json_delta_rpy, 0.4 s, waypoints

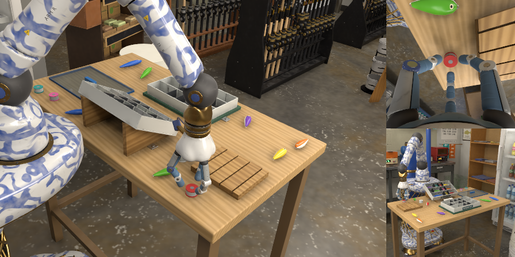R 325 -334 37, 0 1 -100, 70 -71 0, 39, tips 0 -28 147, 23 14 147, -24 14 147. Base. Camera -226 -800 647, 64 56 -53, 68 -73 6

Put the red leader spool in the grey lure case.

{"arm": {"position": {"x": 0.0, "y": 0.0, "z": -10.2}, "rotation": {"roll": -0.1, "pitch": -0.1, "yaw": 0.0}, "thumb": {"thumb_x": 0.0, "thumb_y": -0.1, "thumb_z": 0.0}, "index": {"index_x": 0.1, "index_y": 0.0, "index_z": 0.0}, "middle": {"middle_x": -0.4, "middle_y": 0.2, "middle_z": 0.0}}, "base": {"forward": -0.1, "left": 0.0, "turn_left": 0.0}}
